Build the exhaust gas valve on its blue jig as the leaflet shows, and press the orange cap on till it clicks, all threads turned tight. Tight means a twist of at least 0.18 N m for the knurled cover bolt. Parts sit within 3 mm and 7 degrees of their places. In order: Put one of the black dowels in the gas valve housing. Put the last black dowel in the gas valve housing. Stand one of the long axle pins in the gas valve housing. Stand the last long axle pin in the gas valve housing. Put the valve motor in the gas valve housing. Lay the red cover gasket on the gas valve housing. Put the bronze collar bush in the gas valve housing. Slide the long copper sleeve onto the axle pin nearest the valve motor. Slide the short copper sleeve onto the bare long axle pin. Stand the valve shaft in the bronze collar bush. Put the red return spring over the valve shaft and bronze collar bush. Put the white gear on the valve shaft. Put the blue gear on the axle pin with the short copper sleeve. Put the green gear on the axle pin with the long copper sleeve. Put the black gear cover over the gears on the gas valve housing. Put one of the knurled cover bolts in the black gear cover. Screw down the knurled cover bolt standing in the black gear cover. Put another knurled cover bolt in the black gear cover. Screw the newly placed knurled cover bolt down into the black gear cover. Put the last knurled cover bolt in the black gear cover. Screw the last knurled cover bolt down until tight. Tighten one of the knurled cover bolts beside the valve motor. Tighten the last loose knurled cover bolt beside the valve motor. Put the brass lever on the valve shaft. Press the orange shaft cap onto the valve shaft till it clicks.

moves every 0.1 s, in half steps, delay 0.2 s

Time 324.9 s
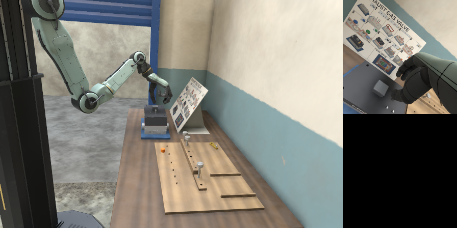C519 R493589561502600499599498517040t520527649i530586650m508586649r487548579e409577502

R571532405500488500500
R570536406500488500500
R570538406500490500500
R571536409498490499500
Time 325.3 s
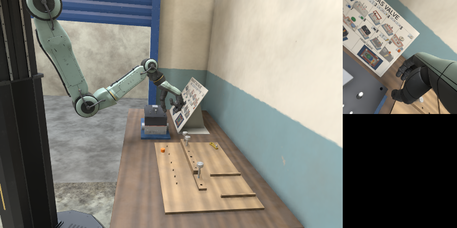C519 R508595540501600500596499526040t520527649i530586650m508586649r487548579e412578493

R567536413498490499500
R558536425500492500500
R541534447500494500500
R525528468499496497500
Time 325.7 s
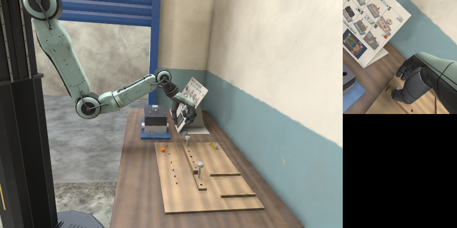C519 R523604521500600500594500534040t520527649i530586650m508586649r487548579e418577487

R511516485499498497500
hold
hold
hold
